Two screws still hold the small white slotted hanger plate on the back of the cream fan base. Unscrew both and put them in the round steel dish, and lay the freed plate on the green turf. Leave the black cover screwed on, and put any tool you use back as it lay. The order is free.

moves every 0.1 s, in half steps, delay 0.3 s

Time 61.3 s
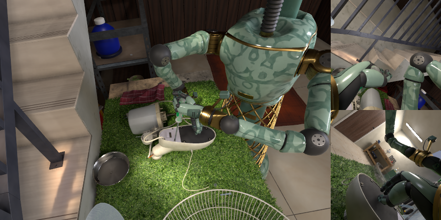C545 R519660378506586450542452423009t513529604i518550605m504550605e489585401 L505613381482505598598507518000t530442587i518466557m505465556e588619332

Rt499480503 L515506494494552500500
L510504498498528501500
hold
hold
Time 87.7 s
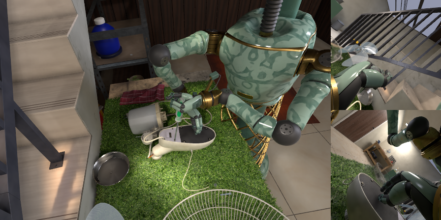C545 R519660379507586450541452423007t513530604i518550605m504550605e489586401 L494610377418490556556501583000t530443588i516468554m504468551e580616335

L526512512483576494500e516534509
L529512508483578496500e486516514
L533514502483584496500e454478513
L532510499487584499500e429454521
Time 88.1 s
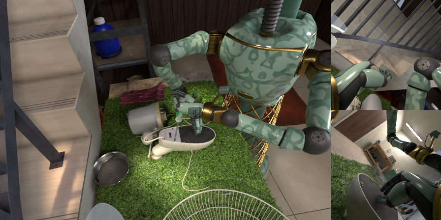C545 R519660378507586450541452423008t513530603i518550605m504550605e489585401 L502612382466500594594506534000t530443588i516468554m504468551e589618330

L526508494489574500500
Rt498479503 L518506495491554499500
Rt498479503 L506502498497528497500
Rt498479503 L503502501499510498500
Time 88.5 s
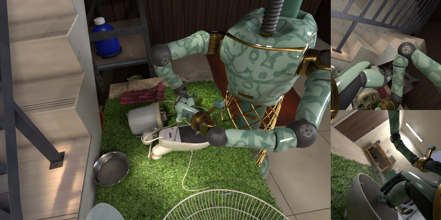C545 R519660378507586450541452423008t513529603i518550605m504550605e489586401 L510614381524512596597506475000t530443588i516468554m504468552e576610335

Rt498479503
hold
hold
hold
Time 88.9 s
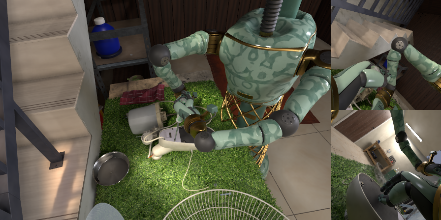C545 R518660379507586450541452423007t513530604i518550605m504550605e489586401 L512614380535513593593505464000t530443588i516468554m504468552e571608339

Rt497479502 Le498510505
L500504504
Rt497478502 L498508505
L493512509499492498500
Rt497479503 L486510509506468498500
